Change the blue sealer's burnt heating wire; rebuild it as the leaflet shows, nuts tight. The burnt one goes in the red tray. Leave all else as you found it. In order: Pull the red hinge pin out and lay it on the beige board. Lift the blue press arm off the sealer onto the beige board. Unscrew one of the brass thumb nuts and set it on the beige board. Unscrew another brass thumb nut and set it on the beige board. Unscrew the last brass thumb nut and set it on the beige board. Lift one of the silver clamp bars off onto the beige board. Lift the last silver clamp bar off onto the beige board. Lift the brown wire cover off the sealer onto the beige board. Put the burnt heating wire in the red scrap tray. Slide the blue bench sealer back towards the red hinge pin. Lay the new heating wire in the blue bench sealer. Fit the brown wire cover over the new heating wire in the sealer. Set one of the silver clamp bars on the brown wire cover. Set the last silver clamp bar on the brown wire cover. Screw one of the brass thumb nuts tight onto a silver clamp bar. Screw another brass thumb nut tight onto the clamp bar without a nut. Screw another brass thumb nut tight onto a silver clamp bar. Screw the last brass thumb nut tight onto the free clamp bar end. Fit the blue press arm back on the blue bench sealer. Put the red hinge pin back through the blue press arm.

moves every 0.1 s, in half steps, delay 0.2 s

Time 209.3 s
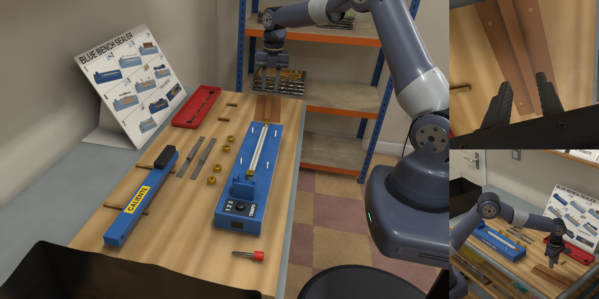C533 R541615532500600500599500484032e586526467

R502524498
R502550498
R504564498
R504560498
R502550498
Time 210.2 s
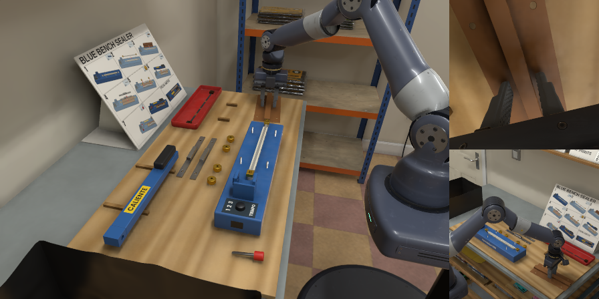C533 R541632531500600500599500484032e583531472

R502498498500500500477
hold
hold
R500498500
hold
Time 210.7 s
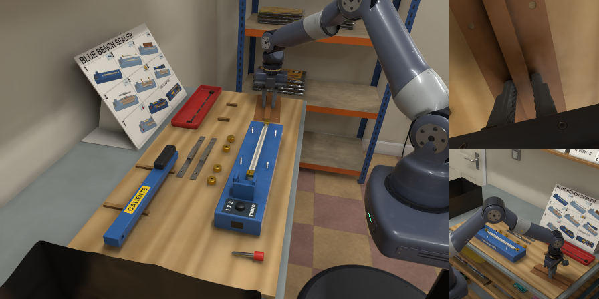C533 R541632531500600500599500484018e583531472

hold
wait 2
R502478498
R502454498
R500428490
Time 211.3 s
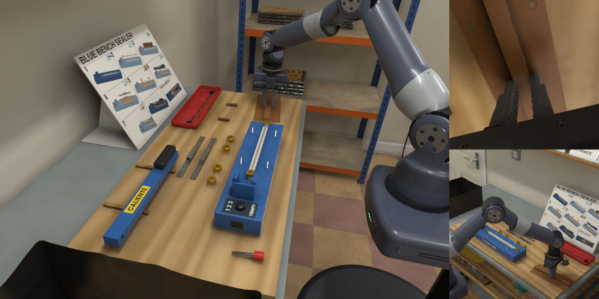C533 R541632531500600499599500484018e583530471

R497414476500502500500
R489420444500504500500
R484442413
R481464393500502500500
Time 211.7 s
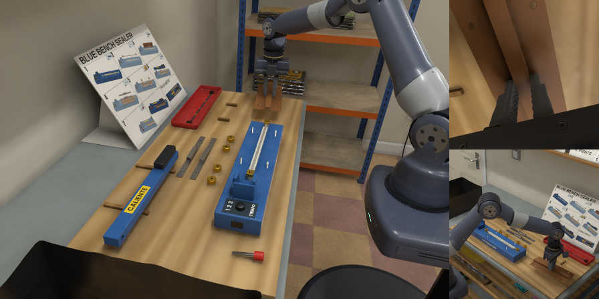C533 R541616528500600500599500483018e586522463

R481482387500504500500
R481494387
R481498387498502500500
R481498385498504500500
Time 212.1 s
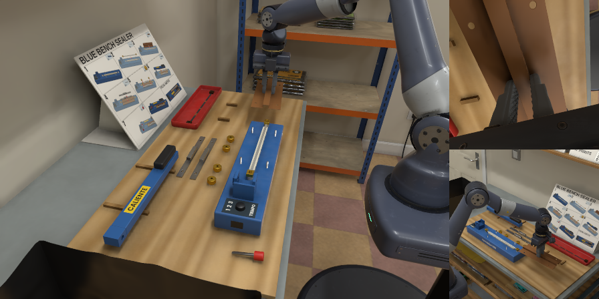C533 R536610504500600501598500481018e589513448

R481498387
R481498385500502500500
R481500387500504500500
R479500385
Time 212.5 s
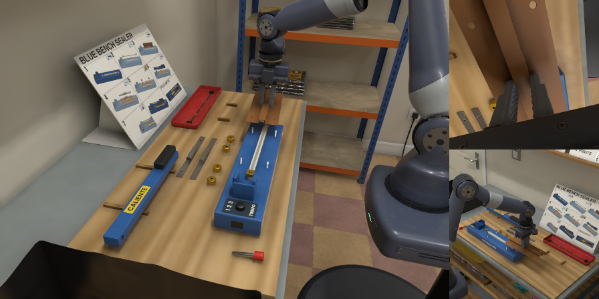C533 R531609476500600501598500478018e591508436

R479498389498502500500
R481498395498502500500
R484502405498502500500
R489516434498502500500
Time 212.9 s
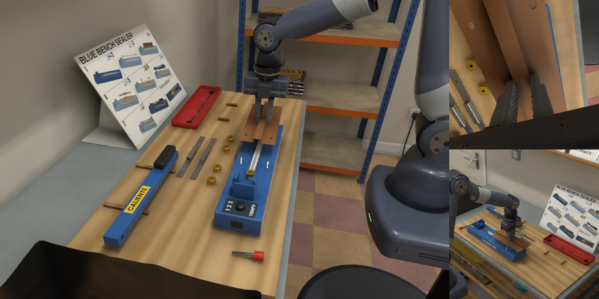C533 R526609454500600501597500476018e592505426

R494526466
R497518488
hold
hold
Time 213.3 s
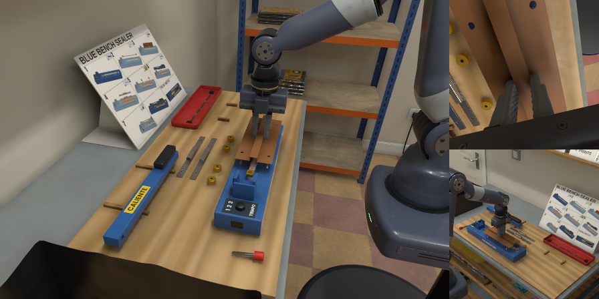C533 R524613442501600500597500475018e590506424

hold
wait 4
R502508502
R502516502
R500520502
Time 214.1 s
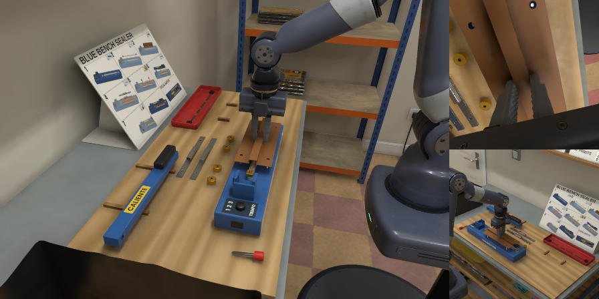C533 R524614442500600500597500475018e590506424

R502520502
R502520500
R502516500
R500510500
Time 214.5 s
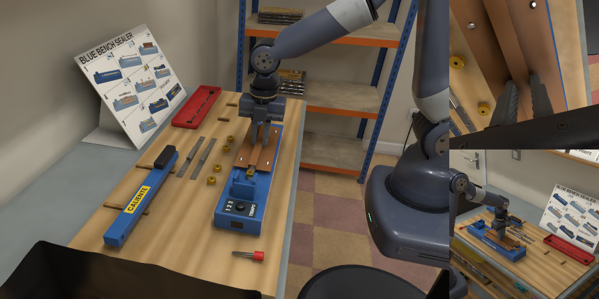C533 R524619442500600500597500475018e587507425

hold
hold
R502500502500500500516
hold
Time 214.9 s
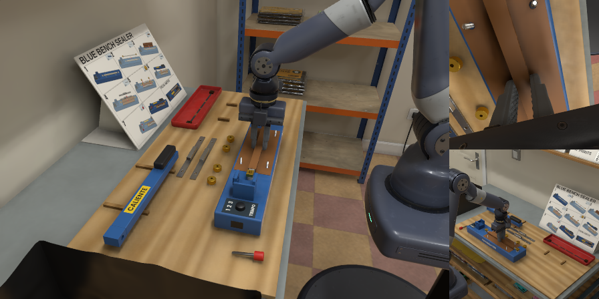C533 R524620442500600500597500475018e586508425

hold
R502498500
hold
hold
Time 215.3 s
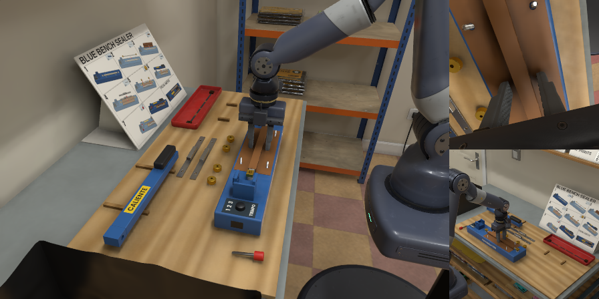C533 R524620442500600500597500475034e586508425

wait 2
R500476500
R492456502500500500490
R458456508
R423468515
R399484519
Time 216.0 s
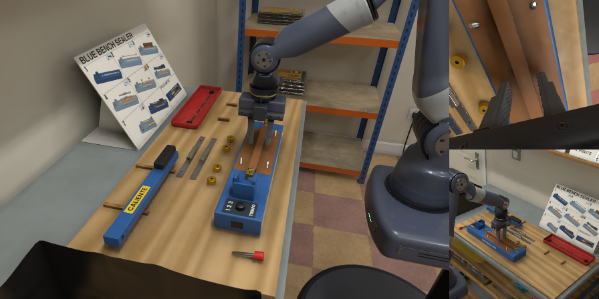C533 R522614443500600500597500475028e587507425

R391496521
R393502521
R405506518
R435518513
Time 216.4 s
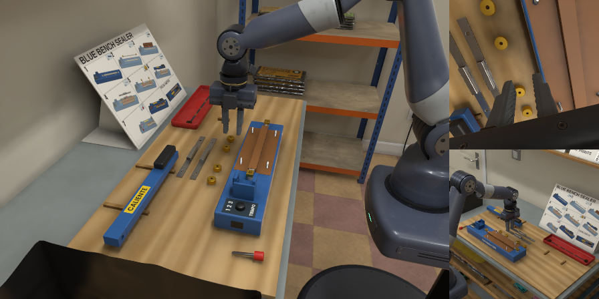C533 R500611447501600500597499475024e571517428

R466528508
R488520503
hold
hold
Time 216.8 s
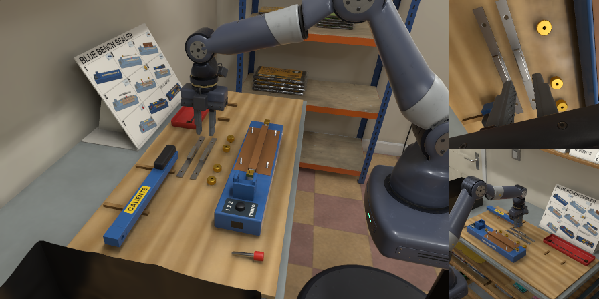C533 R487615449501600500597499475024e562524430

hold
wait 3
R504498500
hold
hold
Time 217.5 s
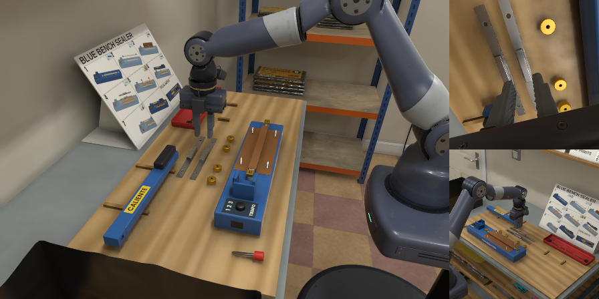C533 R487615449500600500597500475024e562524430

hold
R502522500
R502546500
R502558500
R502556502
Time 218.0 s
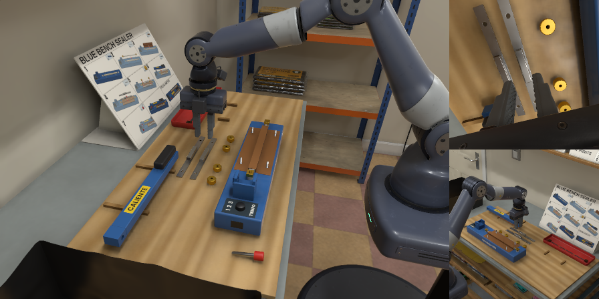C533 R487619449500600500597499475024e561526430

R502548502
R502532500
R502514500
hold
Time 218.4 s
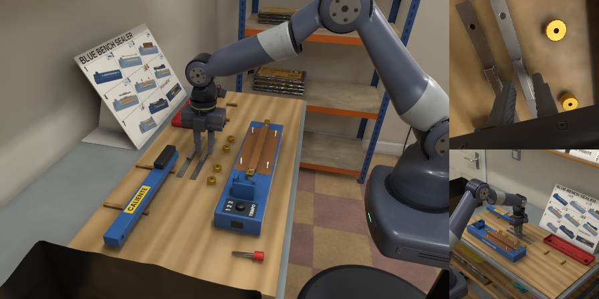C533 R487631449501600500597499475024e557529431

hold
R502498500502500500476
hold
hold
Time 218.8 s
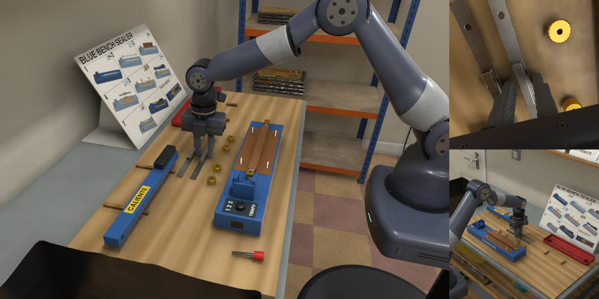C533 R487632449500600500597500475020e557530431

hold
hold
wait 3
R502480500
R504460500
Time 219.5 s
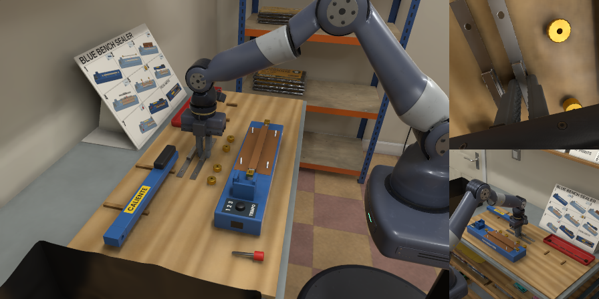C533 R487632449500600501597500475011e557530431

R508434500
R518418497
R544420492
R571434487
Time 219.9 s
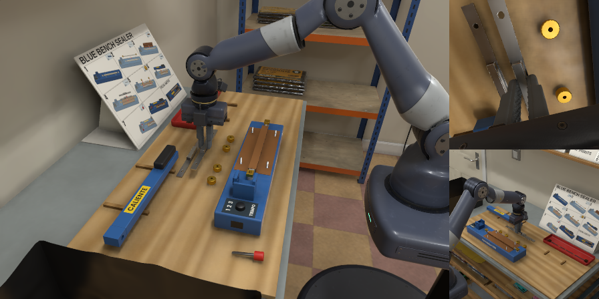C533 R490617449500600501597500475011e562524430

R593456484
R601478481498500500500
R605490481
R603496481
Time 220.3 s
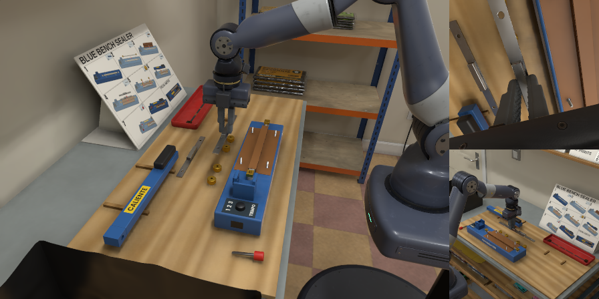C533 R507609445500600500597500475011e579511426

R597498482
R585502484
R560512489
R530522495
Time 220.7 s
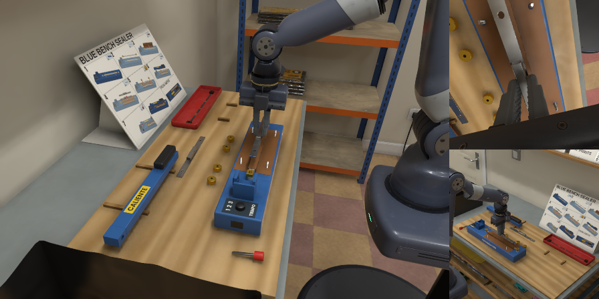C533 R528610441499600500597501475011e596504422

R510516498
R504504500
hold
hold
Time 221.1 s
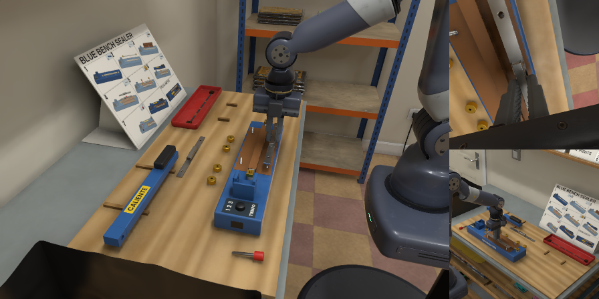C533 R532613440500600500597500475011e597503422

hold
hold
R500500500
R498500500
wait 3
R502506500
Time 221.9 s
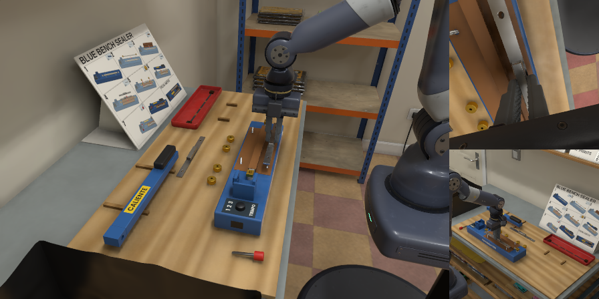C533 R532613440500600500597500475011e597504422

R502514500
R502518502
R502518502
R502518500
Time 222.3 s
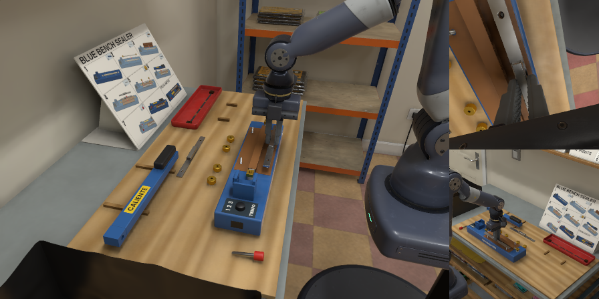C533 R532616440500600500597500475011e595504423

R502516500
R502508500
hold
R500500500
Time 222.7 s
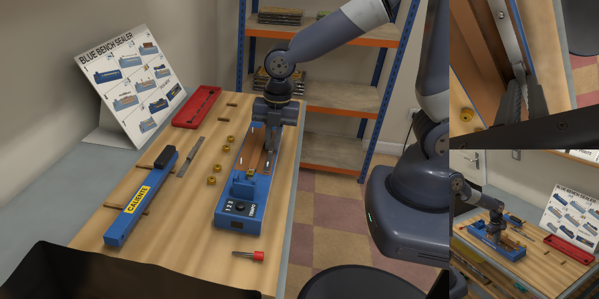C533 R532619440500600500597500475011e593505423

hold
R500502500500500500513
R502500500
hold
hold
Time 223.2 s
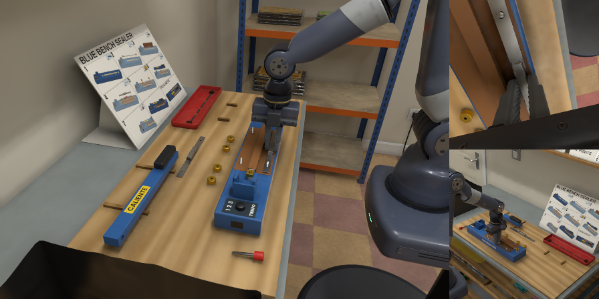C533 R532619440500600500597500475022e593505423

R500498502
hold
hold
hold
